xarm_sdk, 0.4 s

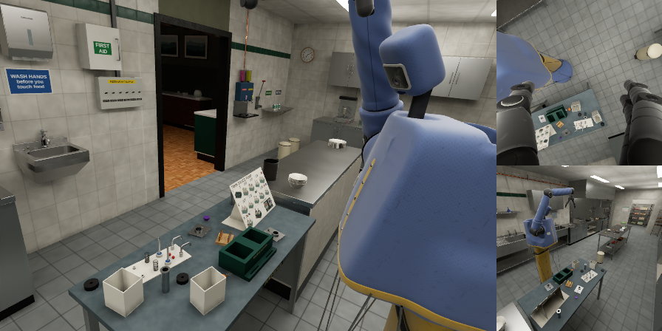R 305 438 1017, -19 6 -98, 66 75 -8, 152, tips 0 -92 177, 15 90 178, -15 90 178. Base. Camera 250 842 921, 28 -90 -34, -94 -32 8
arm.set_servo_cartesian([305.0, 437.9, 1016.7, -175.4, -10.3, 137.6])
arm.set_gripper_position(850)
arm.move_thumb(0.0, -91.8, 176.7)
arm.move_index(15.2, 90.2, 178.2)
arm.move_middle(-15.2, 90.2, 178.2)
base.move(0.0, 0.0, 0.0)

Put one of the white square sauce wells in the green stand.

arm.set_servo_cartesian([368.8, 444.1, 998.6, -166.1, -11.7, 106.3])
arm.move_thumb(0.0, -91.7, 176.7)
arm.move_index(15.2, 90.1, 178.2)
base.move(-0.1, 0.2, 0.0)
